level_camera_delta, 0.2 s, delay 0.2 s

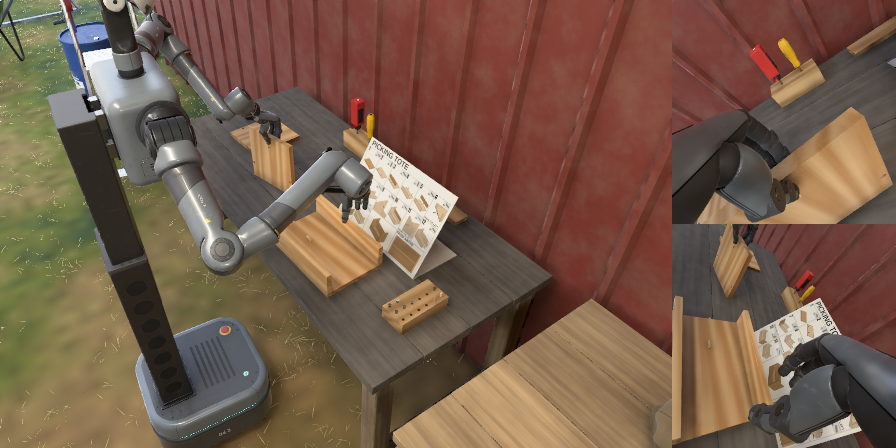R 31 959 1150, 1 100 0, 12 0 99, 46, tips 36 25 124, 27 89 125, 6 85 127, -16 80 122. L -251 1062 1698, 0 100 0, -70 0 -71, 11, tips 16 -33 123, 25 -61 124, 6 -61 124, -14 -60 121. Base. Camera 2048, -1 66 76, 100 1 0

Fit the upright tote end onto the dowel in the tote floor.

R500500500500500500481t523578450i506552474m500566477r494558481 L500500499500500500489t509453470i498530485m500517491r501509496 B500500500
